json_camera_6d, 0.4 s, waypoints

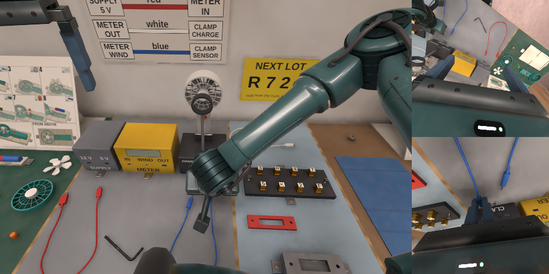R 15 139 527, 1 39 92, -100 -2 2, 11. L -218 -68 261, 0 74 67, -98 14 -16, 110. Base. Camera 495, 0 -74 -67
{"right": {"position": [0.015, 0.139, 0.527], "rotation": [-0.030, 0.920, -0.391, -0.999, -0.022, 0.024], "gripper": 0.011}, "left": {"position": [-0.218, -0.068, 0.261], "rotation": [0.213, 0.655, -0.725, -0.977, 0.144, -0.157], "gripper": 0.110}, "base": [0.000, 0.000, 0.000]}

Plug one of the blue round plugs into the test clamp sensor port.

{"right": {"position": [0.020, 0.112, 0.542], "rotation": [-0.039, 0.920, -0.391, -0.999, -0.029, 0.033], "gripper": 0.000}, "left": {"position": [-0.218, -0.068, 0.261], "rotation": [0.213, 0.655, -0.725, -0.977, 0.143, -0.157], "gripper": 0.110}, "base": [0.000, 0.000, 0.000]}
